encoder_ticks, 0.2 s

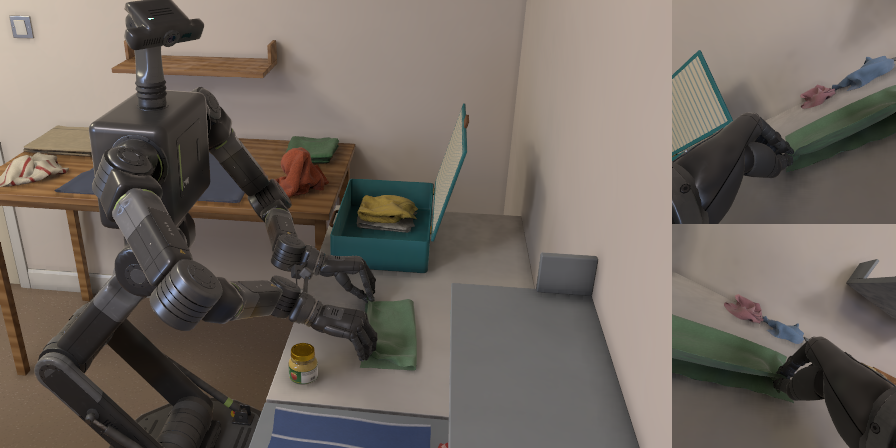R joints 65 48 -106 109 -15 -63 119, 510 -191 29, 46 11 -88, 88 -16 44, 0, tips 16 41 125, 21 50 126, 8 50 125, -12 47 121, -28 49 109. L joints 30 18 -71 100 -37 -76 93, 488 17 27, 57 -7 -82, -81 -20 -55, 0, tips 15 -42 124, 21 -52 126, 3 -45 124, -13 -47 122, -28 -49 109. Torso joints 307. Base. Camera 648 -1471 951, -14 89 -44, 99 16 0
2782,2600,839,3287,1875,1330,3407,0,16,41,125,21,50,126,8,50,125,-12,47,121,-28,49,109,2394,2253,1238,3184,1627,1186,3101,0,15,-42,124,21,-52,126,3,-45,124,-13,-47,122,-28,-49,109,307,0,0,2048

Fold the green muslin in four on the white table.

2776,2603,839,3291,1868,1327,3411,0,21,83,101,19,26,114,5,38,119,-12,47,121,-28,49,109,2394,2252,1239,3177,1626,1191,3104,0,21,-81,101,19,-26,114,6,-35,119,-13,-47,122,-28,-49,109,307,0,0,2048
